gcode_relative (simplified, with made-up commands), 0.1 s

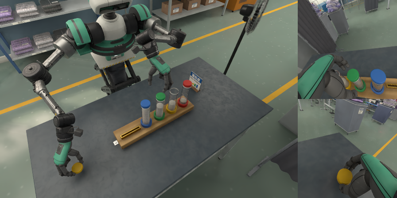R 641 -476 49, 32 19 -93, 50 -87 -1, 38, tips 15 19 124, 24 73 125, 6 72 125, -10 40 61, -21 39 55. L 578 -8 254, 12 -24 -96, -89 -47 0, 64, tips 15 -7 124, 24 -86 126, 6 -86 125, -10 -40 64, -22 -40 57. Base. Camera 1017 -330 786, -56 35 -75, 53 85 0

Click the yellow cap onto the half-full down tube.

T1 G91 G1 X-0.8 Y14.0 Z18.2 A0.0 B0.0 C1.7 S23.4
T2 G91 G1 X-5.7 Y22.9 Z0.1 A0.1 B0.3 C3.5 S63.6
